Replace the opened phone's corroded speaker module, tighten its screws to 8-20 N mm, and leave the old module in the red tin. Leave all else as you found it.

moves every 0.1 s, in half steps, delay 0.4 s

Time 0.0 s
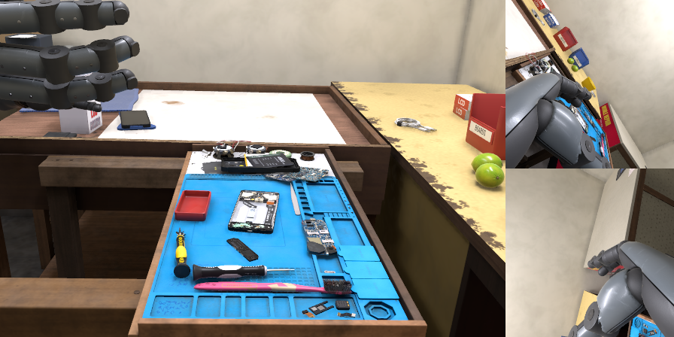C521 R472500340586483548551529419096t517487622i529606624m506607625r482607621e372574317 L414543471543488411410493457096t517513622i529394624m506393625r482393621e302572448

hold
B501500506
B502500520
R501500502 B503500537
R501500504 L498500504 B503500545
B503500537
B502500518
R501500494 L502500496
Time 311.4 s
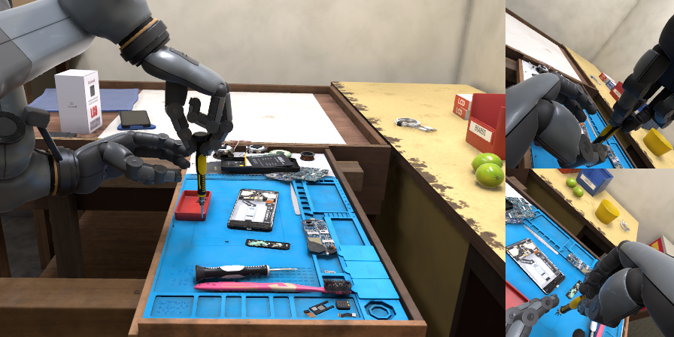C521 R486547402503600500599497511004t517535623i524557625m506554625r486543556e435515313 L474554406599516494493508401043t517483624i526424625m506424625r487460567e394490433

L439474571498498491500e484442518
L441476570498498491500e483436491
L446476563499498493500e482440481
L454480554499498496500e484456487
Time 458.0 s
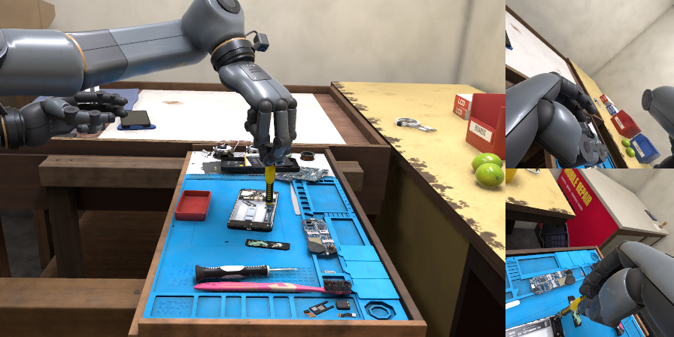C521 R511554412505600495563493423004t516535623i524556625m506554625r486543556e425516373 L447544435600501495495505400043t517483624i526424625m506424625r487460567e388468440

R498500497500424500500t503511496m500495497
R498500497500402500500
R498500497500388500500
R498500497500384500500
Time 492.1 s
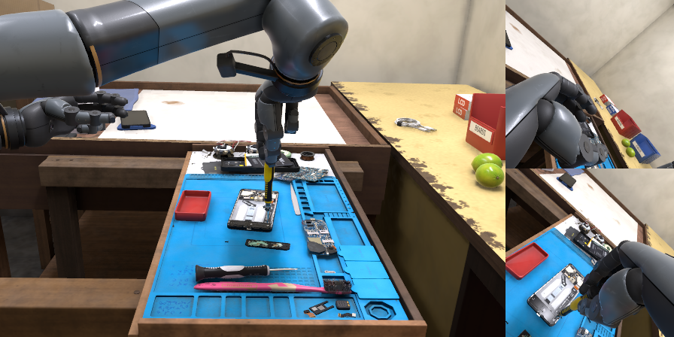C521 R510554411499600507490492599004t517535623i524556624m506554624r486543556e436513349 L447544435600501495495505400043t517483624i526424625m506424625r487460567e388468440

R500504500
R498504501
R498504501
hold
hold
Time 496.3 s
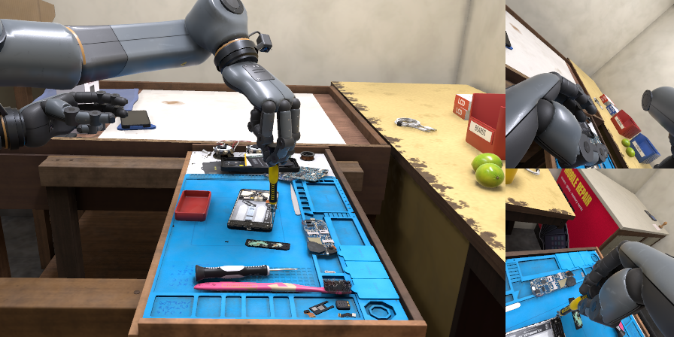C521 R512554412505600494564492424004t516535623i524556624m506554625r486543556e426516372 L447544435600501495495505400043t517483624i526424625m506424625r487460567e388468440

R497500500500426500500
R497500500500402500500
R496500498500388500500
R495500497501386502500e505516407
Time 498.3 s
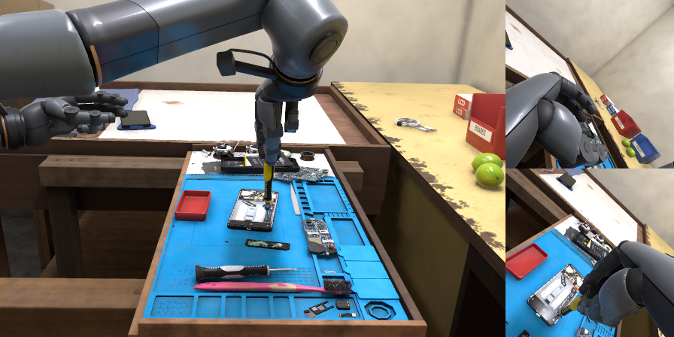C521 R510553411499600507490493599004t517535623i524557625m506554625r486543556e436513348 L447544435600501495495505400043t517483624i526424625m506424625r487460567e388468440

hold
hold
R499500498
hold
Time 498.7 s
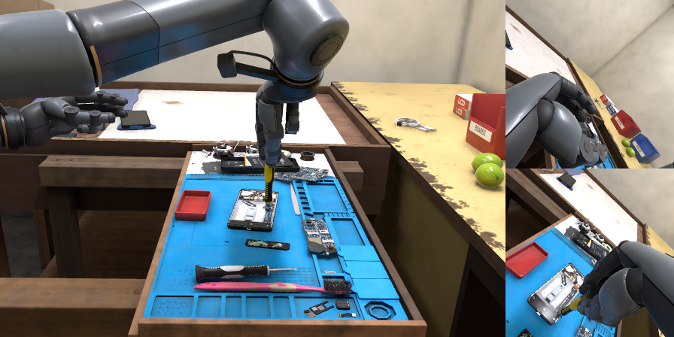C521 R511554411499600508490492599004t517535623i524557625m506554625r486543556e436512349 L447544435600501495495505400043t517483624i526424625m506424625r487460567e388468440

hold
hold
R502500499
R502502499
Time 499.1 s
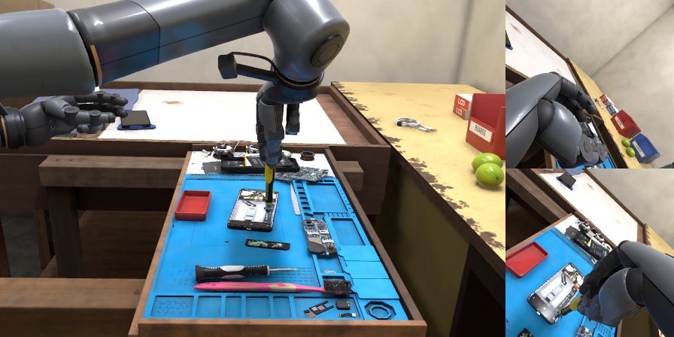C521 R511554411499600507490492599004t517535623i524557625m506554625r486543556e436513348 L447544435600501495495505400043t517483624i526424625m506424625r487460567e388468440

R498504501
R498504501
hold
hold
R500500500
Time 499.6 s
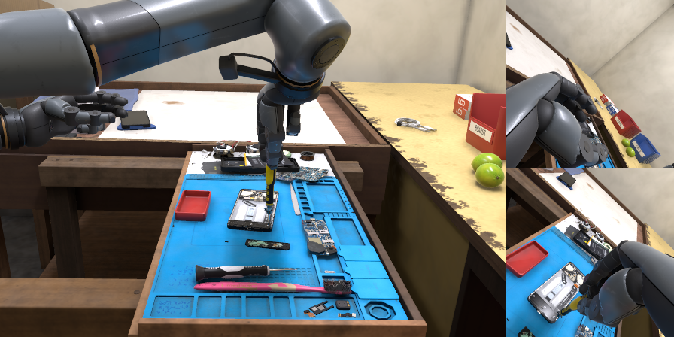C521 R511554411499600508490492599004t517535623i524557625m506554625r486543556e436513349 L447544435600501495495505400043t517483624i526424625m506424625r487460567e388468440

R500498500
R500498500
R498498501
hold
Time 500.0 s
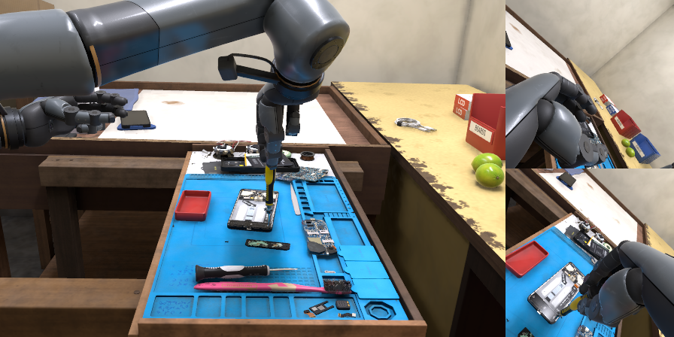C521 R511554411499600508490492599004t517535623i524557625m506554625r486543556e436513349 L447544435600501495495505400043t517483624i526424625m506424625r487460567e388468440

hold
Rt500511497
hold
hold
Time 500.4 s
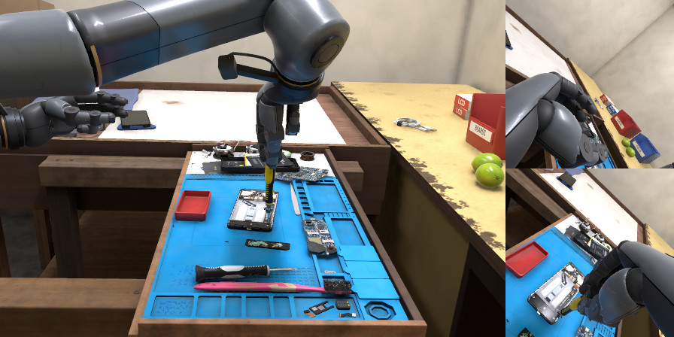C521 R511554411499600507490492599004t517535623i524557625m506554625r486543556e436513349 L447544435600501495495505400043t517483624i526424625m506424625r487460567e388468440

R500500500
R500502500t501509497i500494498
R500504500t501507498i500495498m500496498
R500504500
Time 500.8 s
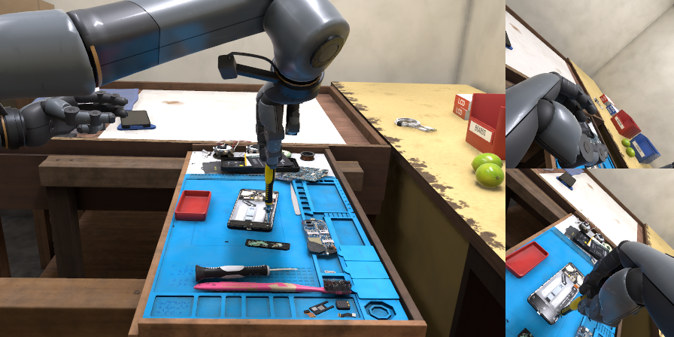C521 R511554411499600507490492599004t516535624i524556625m506554625r486543556e436513349 L447544435600501495495505400043t517483624i526424625m506424625r487460567e388468440

Rt501508497
Rt501509497i500494498
R500504500t501511497m500495498
Rt501511497i500493498
hold
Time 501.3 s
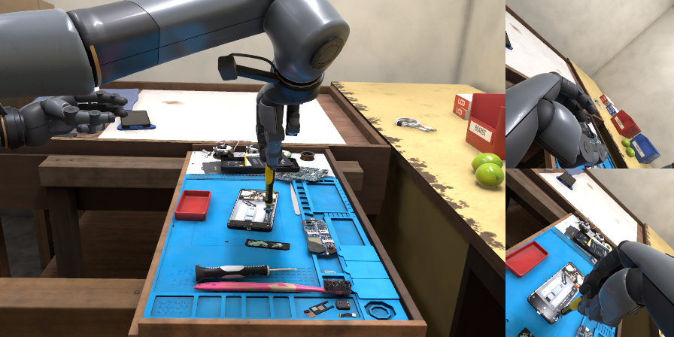C521 R511555411499600508490492599004t516535623i524556624m506554625r486543556e436512349 L447544435600501495495505400043t517483624i526424625m506424625r487460567e388468440

hold
R500504500500504500500
R500504500500520500500
R499504498498538501500
R497504500500546500500
R496506501500548500500
R497504502501544502500e482552474
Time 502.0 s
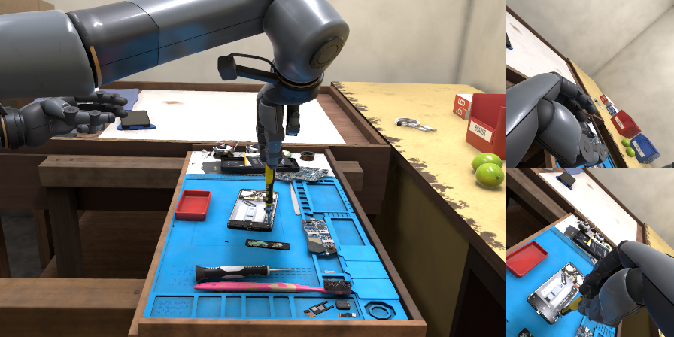C521 R511554411499600508493492599004t516535623i524556625m506554625r486543556e436516345 L447544435600501495495505400043t517483624i526424625m506424625r487460567e388468440

R497504502503526500500
R498504501500510500500
hold
R500504500500500500500
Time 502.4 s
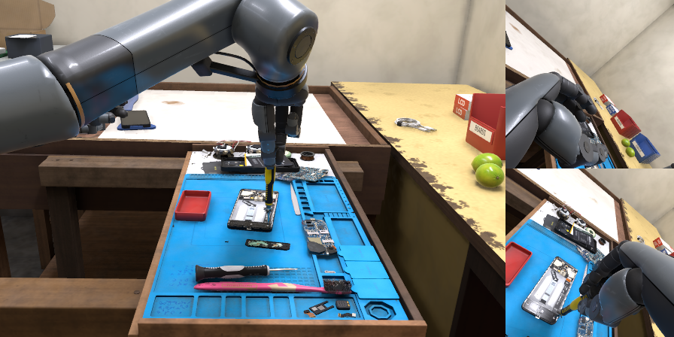C521 R510554411502600507526493596004t516535623i524556625m506554625r486543556e434528336 L447543435600501495495505400043t517483624i526424625m506424625r487460567e388468440

hold
hold
R502502499498508501500
R500502500498538501500
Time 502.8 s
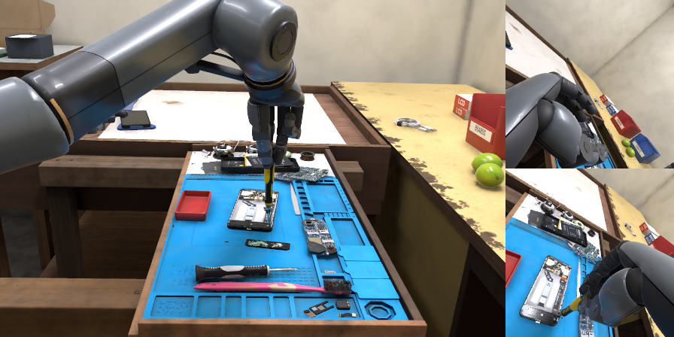C521 R510554411502600508533492594004t516535623i524556625m506554625r486543556e433530335 L447544435600501495495505400043t517483624i526424625m506424625r487460567e388468440

R498504501500566500500
R497504502500580500500
R498502504500574500500
R499502506502546499500
hold
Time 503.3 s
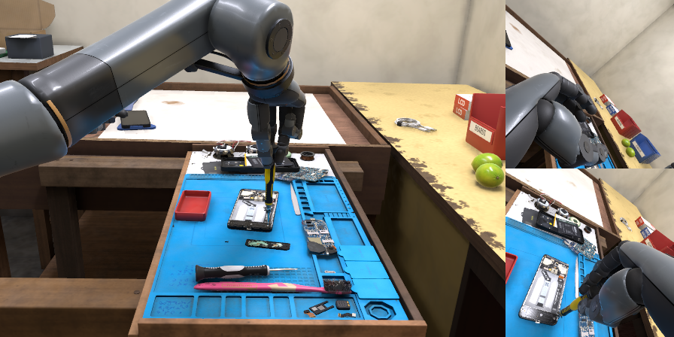C521 R510554411503600506550493586004t516535623i524556625m506554625r486543556e431534333 L447544435600501495495505400043t517483624i526424625m506424625r487460567e388468440

hold
Rt502510497i500494498m500495497
Rt502507498i500495498m500496498
R500502500500506500500t502508498
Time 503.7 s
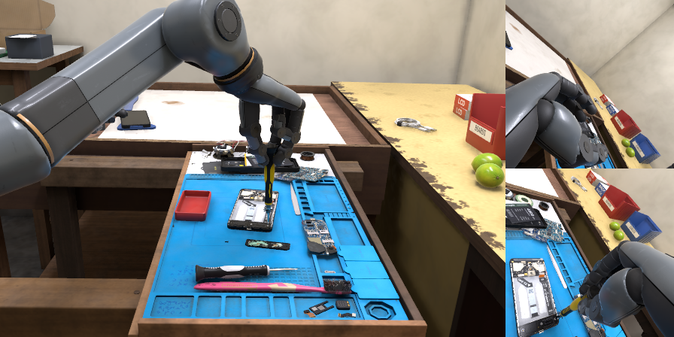C521 R510554412506600505581492558004t516535623i524556625m506554625r486543556e429538334 L447544435600501495495505400043t517483624i526424625m506424625r487460567e388468440

R501502502500530500500t501509497i500494498m500495498
R501502502500554500500t501511497
R501502502500568500500m500495497
R500502503500566500500i500493497
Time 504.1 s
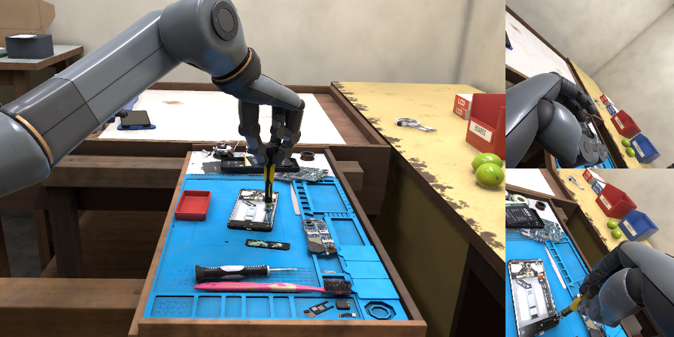C521 R510554412506600505581492558004t517535623i524557625m506554625r486543556e429538334 L447544435600501495495505400043t517483624i526424625m506424625r487460567e388468440

R500502503500542500500
hold
Rt502509497i500494498m500495498
Rt502510497
